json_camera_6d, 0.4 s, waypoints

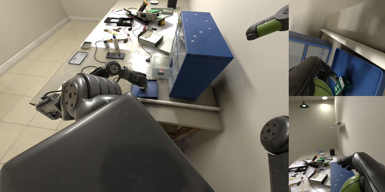R 163 -126 112, -48 -25 84, 52 -85 5, 96, tips 15 -12 123, 21 106 124, 4 106 125, -13 107 122, -28 104 102. L -8 -67 614, 28 11 95, -89 -33 30, 12, tips 15 -27 124, 15 -63 125, 6 -45 63, -10 -43 56, -22 -42 51. Camera 1272, 0 -52 -85
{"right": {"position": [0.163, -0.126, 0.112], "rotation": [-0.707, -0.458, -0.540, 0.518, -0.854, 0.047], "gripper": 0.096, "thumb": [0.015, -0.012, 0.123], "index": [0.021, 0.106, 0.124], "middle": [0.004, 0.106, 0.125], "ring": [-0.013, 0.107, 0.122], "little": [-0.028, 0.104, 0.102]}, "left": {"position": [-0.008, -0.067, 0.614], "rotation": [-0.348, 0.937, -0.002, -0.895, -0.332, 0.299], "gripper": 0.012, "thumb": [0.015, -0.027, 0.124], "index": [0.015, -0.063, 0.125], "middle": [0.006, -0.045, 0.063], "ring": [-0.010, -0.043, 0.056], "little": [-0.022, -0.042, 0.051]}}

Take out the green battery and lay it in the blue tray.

{"right": {"position": [0.163, -0.127, 0.112], "rotation": [-0.706, -0.458, -0.540, 0.518, -0.854, 0.047], "gripper": 0.096, "thumb": [0.015, -0.012, 0.123], "index": [0.021, 0.106, 0.124], "middle": [0.004, 0.106, 0.125], "ring": [-0.013, 0.107, 0.122], "little": [-0.028, 0.104, 0.102]}, "left": {"position": [-0.008, -0.062, 0.620], "rotation": [-0.348, 0.937, -0.001, -0.895, -0.332, 0.299], "gripper": 0.000, "thumb": [0.016, -0.042, 0.120], "index": [0.017, -0.050, 0.121], "middle": [0.006, -0.045, 0.063], "ring": [-0.010, -0.043, 0.056], "little": [-0.021, -0.041, 0.052]}}
